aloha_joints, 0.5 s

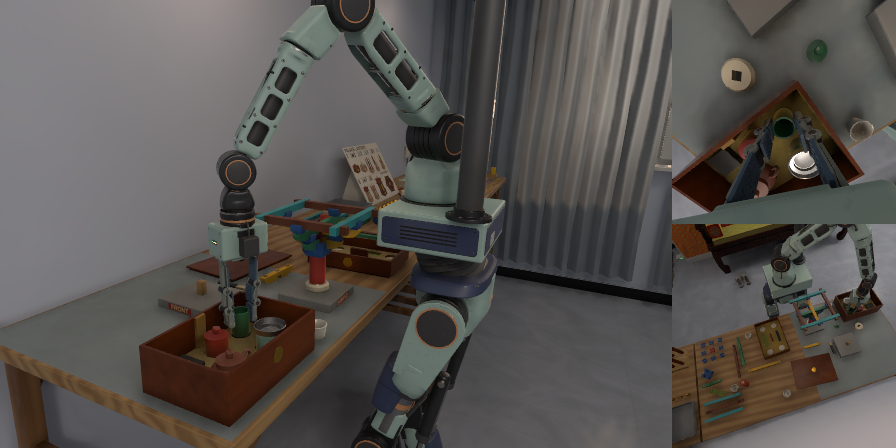R joints -63 44 -9 109 13 29 68, 291 384 870, 0 -1 -100, -38 -92 1, 35. Torso joints 429. Base. Camera -245 1054 1273, 43 -87 -25, -89 -45 3
[-1.103, 0.760, -0.158, 1.901, 0.219, 0.502, 1.187, 0.25, 0.429, 0.000, 0.000, 0.000]

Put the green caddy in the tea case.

[-1.095, 0.799, -0.147, 1.894, 0.227, 0.469, 1.180, 0.00, 0.429, 0.000, 0.000, 0.000]
